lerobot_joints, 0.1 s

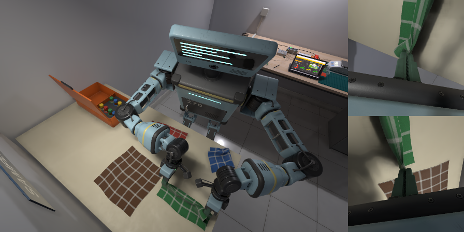R joints 104 16 -81 98 56 -97 -3, 539 -32 79, 35 -7 -93, 92 -15 36, 3. L joints 107 41 -82 103 -115 79 -37, 577 180 80, 35 -6 -94, -92 15 -35, 2. Torso joints 389. Base. Camera 786 70 831, -63 -23 -74, -39 92 6
{"right_j1.pos": 103.7, "right_j2.pos": 15.7, "right_j3.pos": -80.6, "right_j4.pos": 98.0, "right_j5.pos": 55.7, "right_j6.pos": -97.4, "right_j7.pos": -2.9, "right_grip.pos": 3, "left_j1.pos": 106.5, "left_j2.pos": 41.2, "left_j3.pos": -82.3, "left_j4.pos": 103.5, "left_j5.pos": -114.9, "left_j6.pos": 79.2, "left_j7.pos": -36.7, "left_grip.pos": 2, "t1.pos": 389.1, "forward.pos": 0.0, "left.pos": 0.0, "turn_left.pos": 0.0}

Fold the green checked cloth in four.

{"right_j1.pos": 103.3, "right_j2.pos": 16.1, "right_j3.pos": -84.6, "right_j4.pos": 103.8, "right_j5.pos": 50.7, "right_j6.pos": -97.5, "right_j7.pos": 3.4, "right_grip.pos": 0, "left_j1.pos": 103.9, "left_j2.pos": 45.1, "left_j3.pos": -83.3, "left_j4.pos": 111.4, "left_j5.pos": -122.2, "left_j6.pos": 76.1, "left_j7.pos": -31.4, "left_grip.pos": 0, "t1.pos": 388.2, "forward.pos": 0.0, "left.pos": 0.0, "turn_left.pos": 0.0}
